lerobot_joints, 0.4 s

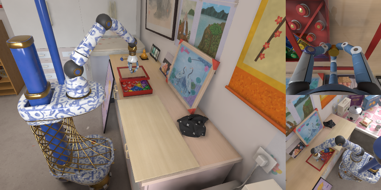R joints -29 39 9 91 -6 50 -21, 480 296 95, 0 1 -100, 49 87 1, 17, tips 0 -15 146, 14 9 146, -15 10 147. Torso joints 525. Base. Camera 223 -967 723, 23 79 -56, 97 -25 4
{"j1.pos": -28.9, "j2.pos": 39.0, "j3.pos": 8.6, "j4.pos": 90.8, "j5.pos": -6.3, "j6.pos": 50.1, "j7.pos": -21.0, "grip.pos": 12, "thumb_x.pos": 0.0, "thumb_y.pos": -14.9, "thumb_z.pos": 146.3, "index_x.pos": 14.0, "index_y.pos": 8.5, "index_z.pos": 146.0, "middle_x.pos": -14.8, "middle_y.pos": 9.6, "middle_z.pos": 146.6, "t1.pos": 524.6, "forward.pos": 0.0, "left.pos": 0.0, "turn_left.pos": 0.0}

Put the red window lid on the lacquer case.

{"j1.pos": -18.6, "j2.pos": 32.5, "j3.pos": 8.5, "j4.pos": 103.6, "j5.pos": -5.7, "j6.pos": 43.9, "j7.pos": -30.1, "grip.pos": 1, "thumb_x.pos": 0.0, "thumb_y.pos": -6.4, "thumb_z.pos": 142.4, "index_x.pos": 4.0, "index_y.pos": 2.6, "index_z.pos": 140.5, "middle_x.pos": -3.5, "middle_y.pos": 1.8, "middle_z.pos": 140.9, "t1.pos": 524.6, "forward.pos": 0.0, "left.pos": 0.2, "turn_left.pos": 0.0}
